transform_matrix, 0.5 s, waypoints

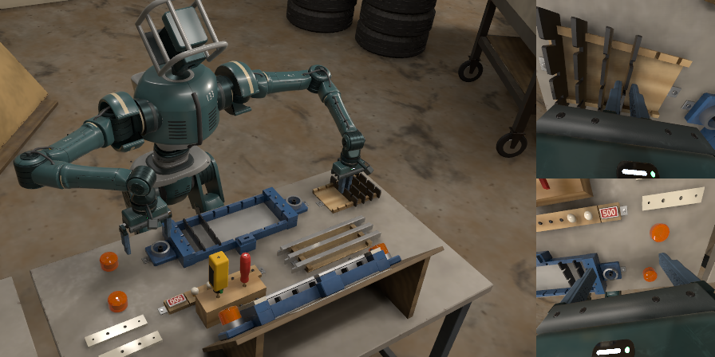R 401 -316 202, 0 1 -100, 0 -100 -1, 110. L 389 466 37, -1 0 -100, -10 -99 0, 15. Base. Camera 1432 -777 1296, -60 51 -61, 60 80 7
right matrix: 1.000 -0.002 0.005 0.401 -0.002 -1.000 0.009 -0.316 0.005 -0.009 -1.000 0.202; gripper: 0.110
left matrix: 0.995 -0.101 -0.005 0.389 -0.101 -0.995 0.002 0.466 -0.005 -0.001 -1.000 0.037; gripper: 0.015
base: 0.000 0.000 0.000

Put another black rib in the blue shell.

right matrix: 1.000 -0.002 0.001 0.401 -0.002 -1.000 0.003 -0.316 0.001 -0.003 -1.000 0.202
left matrix: 0.995 -0.100 0.004 0.389 -0.100 -0.995 0.001 0.466 0.004 -0.002 -1.000 0.032; gripper: 0.000
base: -0.001 0.000 0.000
